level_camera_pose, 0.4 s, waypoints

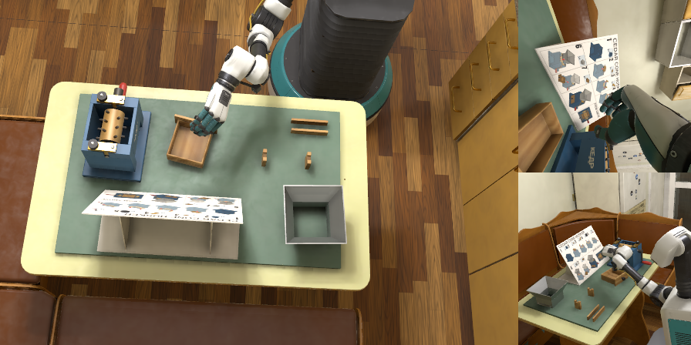R -48 1622 732, -68 65 -34, 13 -34 -93, 29, tips 15 24 124, 21 66 125, 4 68 125, -13 69 122, -27 71 109. Base. Camera 1817, 7 94 34, 100 -8 0
R488906433432565466513466407029t500500500i500500500m500500500r500500500l500500500 B500500500

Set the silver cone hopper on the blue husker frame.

R524908419456573447514448416030t500501500i500502500m500501501
